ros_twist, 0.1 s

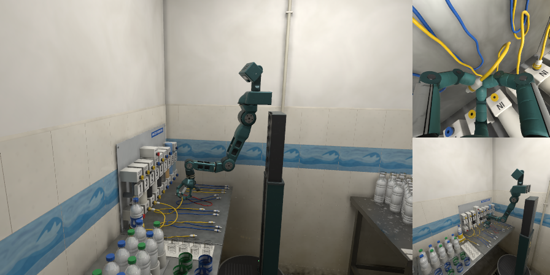R 515 129 95, 47 29 -83, 72 42 55, 10, tips 0 -19 136, 9 5 135, -9 5 137. Base. Camera 156 1746 849, 11 -97 -20, -99 -11 1

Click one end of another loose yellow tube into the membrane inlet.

twist: {linear: {x: 0.041, y: 0.009, z: -0.005}, angular: {x: -0.34, y: -0.23, z: 1.08}}
gripper: {position: 0.000}
thumb: {thumb_x: 0.000, thumb_y: 0.000, thumb_z: 0.000}
index: {index_x: -0.010, index_y: -0.010, index_z: -0.010}
middle: {middle_x: 0.010, middle_y: -0.010, middle_z: -0.010}
cmd_vel: {linear: {x: 0.000, y: 0.000}, angular: {z: 0.00}}
